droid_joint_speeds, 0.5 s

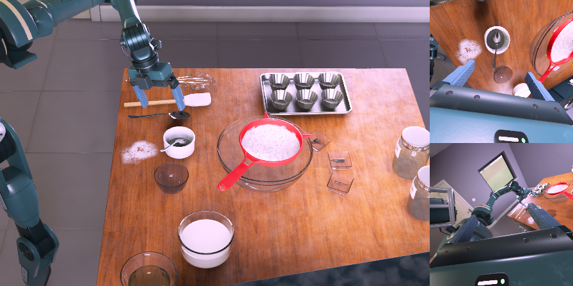R joints 62 24 -12 102 -56 84 -4, 382 -78 491, -26 96 -7, 91 22 -35, 110. L joints 67 92 -61 122 -101 84 139, 386 425 192, 28 12 -95, 91 28 30, 110. Torso joints 494. Camera 1490 -530 1442, -50 52 -69, 72 70 1

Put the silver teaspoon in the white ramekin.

done
